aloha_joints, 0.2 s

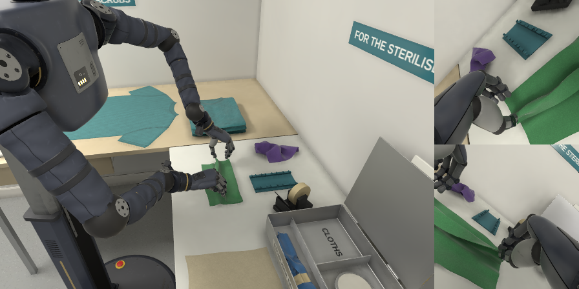R joints 29 9 -96 75 -51 -57 106, 450 100 906, 52 20 -83, 77 30 56, 0, tips 14 39 125, 21 50 125, 4 49 126, -12 47 122, -27 48 109. L joints 54 58 -110 101 4 -44 102, 441 305 905, -4 0 -100, -100 -9 4, 33, tips 15 -23 124, 21 -71 125, 4 -71 125, -13 -71 122, -27 -72 109. Torso joints 938. Base. Camera 496 -663 1611, -6 83 -56, 100 6 -1
[0.950, 1.013, -1.925, 1.757, 0.069, -0.763, 1.776, 0.34, 0.015, -0.023, 0.124, 0.021, -0.071, 0.125, 0.004, -0.071, 0.125, -0.013, -0.071, 0.122, -0.027, -0.072, 0.109, 0.508, 0.161, -1.672, 1.311, -0.898, -0.996, 1.859, 0.00, 0.014, 0.039, 0.125, 0.021, 0.050, 0.125, 0.004, 0.049, 0.126, -0.012, 0.047, 0.122, -0.027, 0.048, 0.109, 0.938, 0.000, 0.000, 0.000]

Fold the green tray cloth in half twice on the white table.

[0.921, 1.020, -1.909, 1.769, 0.011, -0.781, 1.818, 0.28, 0.015, -0.026, 0.124, 0.021, -0.068, 0.125, 0.004, -0.069, 0.125, -0.013, -0.068, 0.122, -0.027, -0.070, 0.109, 0.508, 0.161, -1.672, 1.311, -0.898, -0.997, 1.859, 0.00, 0.015, 0.052, 0.121, 0.020, 0.043, 0.123, 0.005, 0.044, 0.124, -0.012, 0.047, 0.121, -0.027, 0.048, 0.109, 0.938, 0.000, 0.000, 0.000]
